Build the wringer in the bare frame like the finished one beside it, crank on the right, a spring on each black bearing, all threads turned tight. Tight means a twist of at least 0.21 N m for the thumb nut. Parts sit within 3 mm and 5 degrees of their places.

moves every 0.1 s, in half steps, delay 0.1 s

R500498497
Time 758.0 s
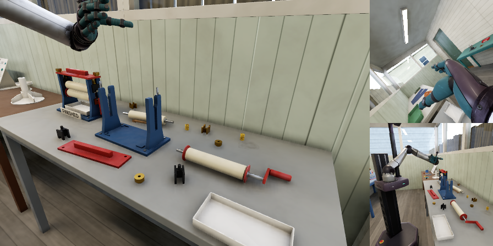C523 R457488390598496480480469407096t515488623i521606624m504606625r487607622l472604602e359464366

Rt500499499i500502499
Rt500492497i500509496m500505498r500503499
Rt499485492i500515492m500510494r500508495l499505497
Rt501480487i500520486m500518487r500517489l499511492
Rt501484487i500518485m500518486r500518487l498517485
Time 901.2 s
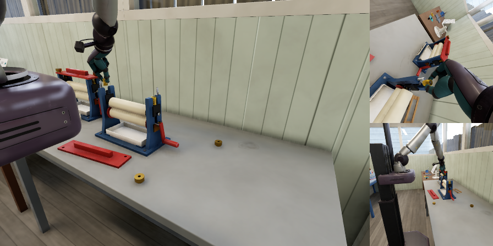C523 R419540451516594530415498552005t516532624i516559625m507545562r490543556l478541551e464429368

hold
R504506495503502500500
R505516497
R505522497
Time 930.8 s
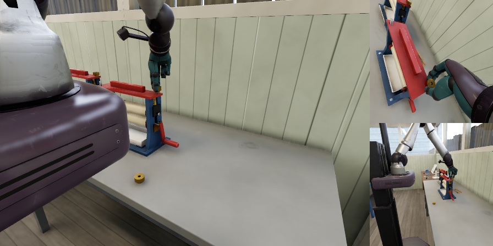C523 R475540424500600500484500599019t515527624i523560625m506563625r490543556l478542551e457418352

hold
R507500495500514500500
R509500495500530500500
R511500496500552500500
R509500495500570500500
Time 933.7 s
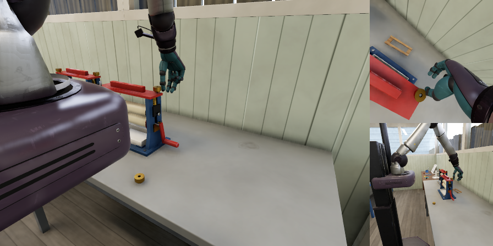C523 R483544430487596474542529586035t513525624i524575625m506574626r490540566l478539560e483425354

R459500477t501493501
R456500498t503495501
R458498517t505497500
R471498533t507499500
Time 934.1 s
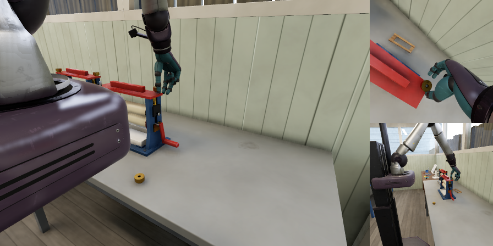C523 R479544426487596474542529586041t509518624i524575625m506574626r490540566l478539560e480423352

R488496544t508502500
R509496543t506506500e502522523
R528496535t503509500
R540498517t500510500
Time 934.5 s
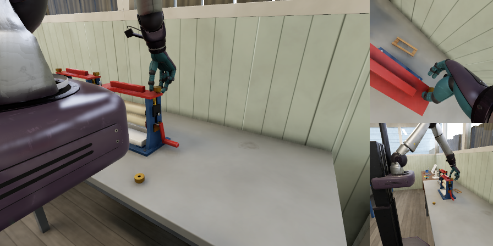C523 R475544432487596474542530586048t518512625i524575625m506574626r490540566l478539560e480426356

R547498499t497509499
R543500478t494507499
R534500461t492503499
R513500452t491498500
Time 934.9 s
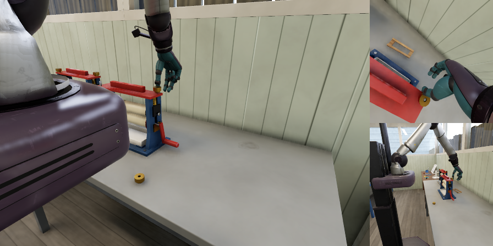C523 R481544434487596474542529586035t522525624i524575625m506574626r490540566l478539560e482427356

R493500451t493494501
R472500462t496492501
R459500477t499491501
R456500498t502492501
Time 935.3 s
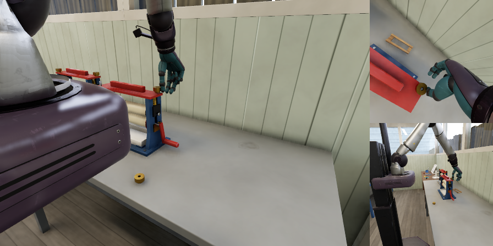C523 R482544427487596474542529586035t511525623i524575625m506574626r490540566l478539560e483424352

R458498517t504495501e472502519
R471498533t506498501
R486498543t507502501
R509498543t507506500
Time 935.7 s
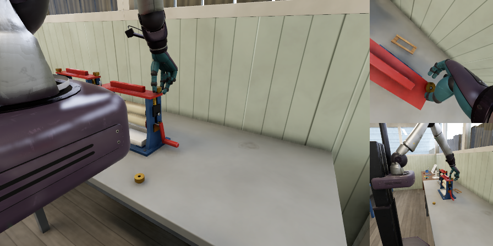C523 R476544428487596474542530586048t510512625i524575625m506574626r490540566l478539560e479424354

R527498537t505509500
R542498518t501511499
R548498498t498510499
R544498477t495507499
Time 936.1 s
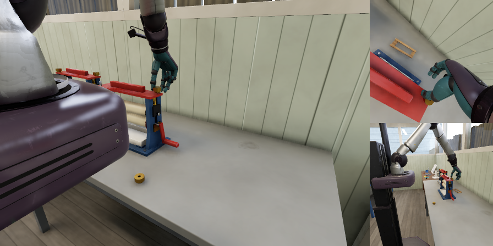C523 R477544434487596474542529586043t521516625i524575625m506574626r490540566l478539560e481427357

R534498461t493503499
R515500453t491498500
R492500452t492494501e485478480
R473500460t495492501
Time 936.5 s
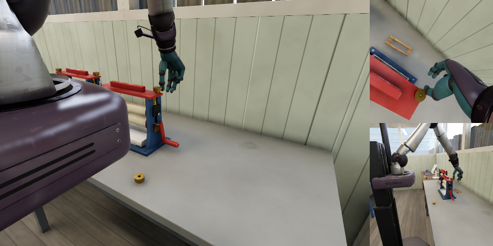C523 R483544431487596474542529586031t517528623i524575625m506574626r490540566l478539560e484426354

R458500476t498490501
R454500496t501491501
R456500516t504492501
R471498533t507497501
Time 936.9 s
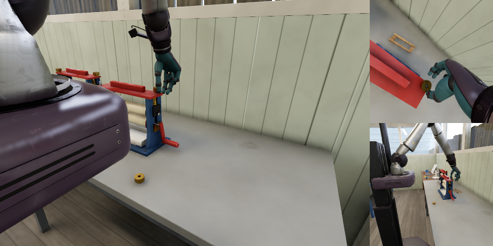C523 R479544426487596474542529586041t508519624i524575625m506574626r490540566l478539560e480423352

R488498544t508501501
R498498537t507505500
R504498524t505508500
Rt502510499
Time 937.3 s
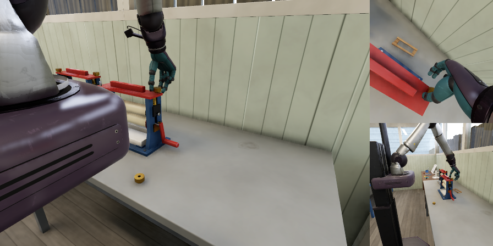C523 R475544431487596474542530586049t516511625i524575625m506574626r490540566l478539560e479426356

Rt499509499
R501498498t498506499
Rt497503500
R504498501
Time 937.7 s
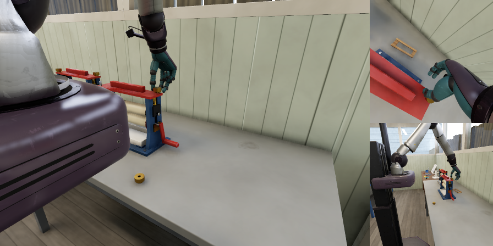C523 R475544433487596474542529586039t518520624i524575625m506574626r490540566l478539560e479426356

R518498507t497500500
R532498508t497500500e513508503
R544498500t496499500
R545498485
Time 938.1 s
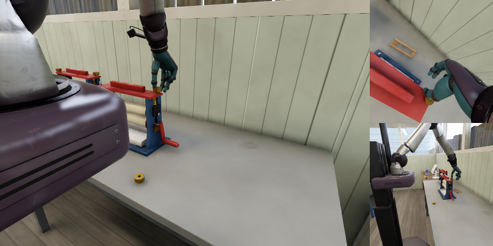C523 R477544434487596474542529586038t518522624i524575625m506574626r490540566l478539560e480427357

R539498467t494498500
R521498455t494496500
R501500452t495494501
R480500455t497493501
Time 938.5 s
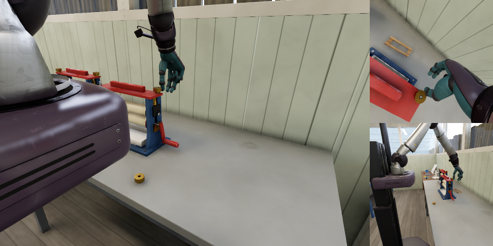C523 R483544432487596474542529586035t515525624i524575625m506574626r490540566l478539560e483426354

R466500469t500494501
R457498486t502495500
R458498507t504498500
R467498525t505500500e478508521
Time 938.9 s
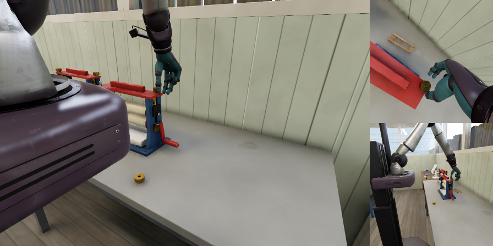C523 R479544426487596474542529586043t510516625i524575625m506574626r490540566l478539560e481423352

R483498537t505503500
R500498541t505505500
R520498539t504508500
R537498527t501510499
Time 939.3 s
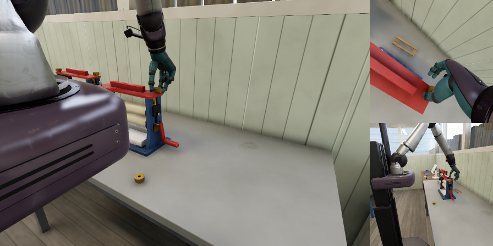C523 R475544431487596474542529586048t516512625i524575625m506574626r490540566l478539560e478425355

R548498508t499510499
R548498488t496508499
R539498467t493504500
R524498455t492500500
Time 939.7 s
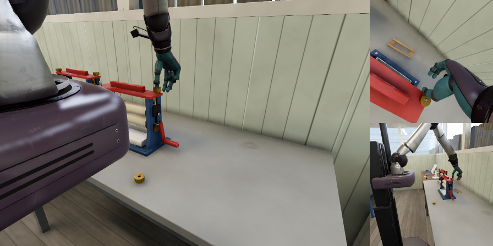C523 R480544434487596474542529586036t521523624i524575625m506574626r490540566l478539560e482427356

R503500451t493496500
R482500455t495493501
R467500468t498491501
R457500483t501490501e469488503
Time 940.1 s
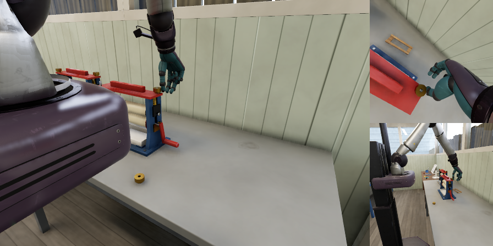C523 R483544428487596474542529586032t511527623i524575625m506574626r490540566l478539560e483424352

R457500506t504491501
R465498515t507494501
R484498500t508499501
R502498478504500498500t506503500
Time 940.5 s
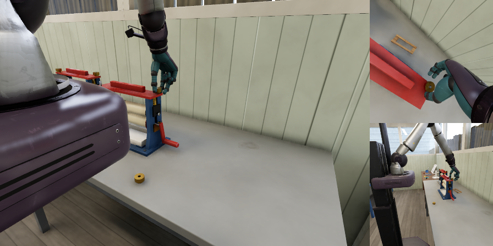C523 R476544427487596474542529586046t511513624i524575625m506574626r490540566l478539560e479423353

R510494469518500491500t503504500
R506490474527500486500t500504500
R499490482530500485500t499503500
R494494488526500487500t498502500
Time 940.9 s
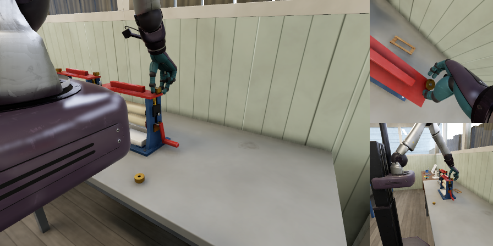C523 R477544425489597478543524587043t517516625i524575625m506574626r490540566l478539560e473420351

R496498489523500490500
R498494490520500491500
R498492490518500494500
R498490493515492494500
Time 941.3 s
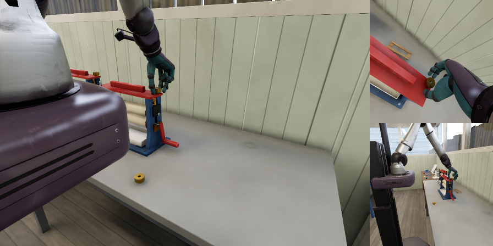C523 R476543424497600494544507590041t515519624i524575625m506574626r490540566l478539560e453417352

R500492497511454496500
R500492500505410497500e513512516
R504496498503374497500
R504498495501358498500
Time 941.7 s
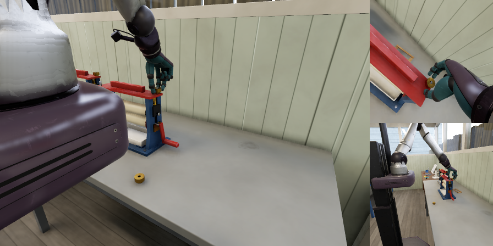C523 R475542424500600500525500597040t515519625i524575625m506574626r490540566l478539560e440420354

R501500493500352500500
R499500492499350502500e571548555
R500500490499350502500
R505498491499350502500e553566561
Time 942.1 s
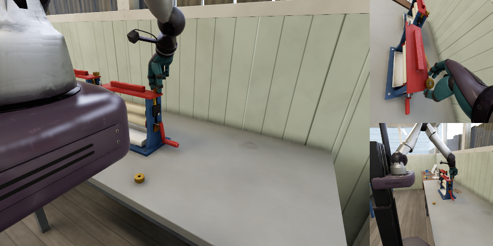C523 R475542424501600501449500586040t515519625i524575625m506574626r490540566l478539560e452424360

R505498491499350502500e543572561
R505498494500350500500e532574559
R502500494499348502500e519576556
R504498495500358500500
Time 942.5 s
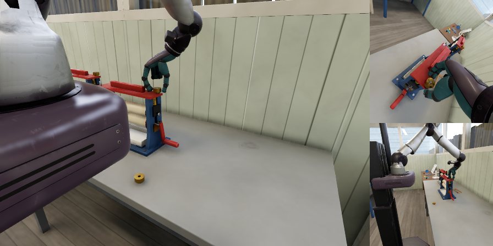C523 R475542423501600500402501520040t515519625i524574625m506574626r490540566l478539560e459434369

R502502488499396502500
R498502483499440502500t500506500i500494500m504499501
R500498497t500511500i500489500m501496500
R502500501500494500500t500507500i500493500m500495500
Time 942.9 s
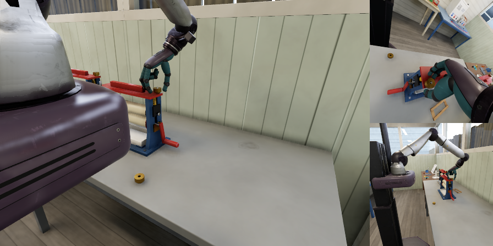C523 R476542423500600500409500459037t515520625i524573625m506572625r490540566l478539560e460442375

Rt500499500i500495500m500495500
Rt500498499m500495500
Rt501513497i499495499m500497499r500500499l501500499
Rt502523494i498491497m499494497r500500497l501500497
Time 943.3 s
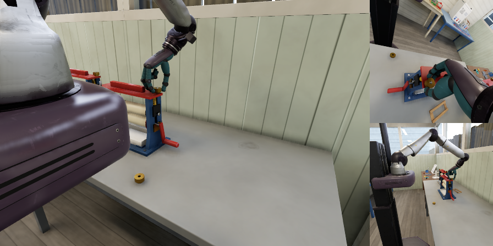C523 R476542423500600500410500456026t515524625i524565626m506565626r490540566l478539560e460443376

Rt502520495
Rt502520494i499491497m500492497r500500497l501500497
R500498497500522500500t502518495m500493497r500500497
R498498499502560501500t502517495m500494497r500500497l500500498e503476484
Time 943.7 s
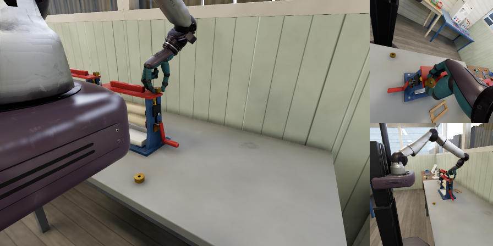C523 R476542423500600500410500457022t515528624i524564625m506565625r490540563l479539557e460443376

R500498497502598501500r500500497l500500498
R500496497502620501500t503519494m500493497r500500497l500500498e495446462
R498496499499630502500t504521494i498490497r500501497l500501498
R498498499499632502500t505522493m500492497l500501498
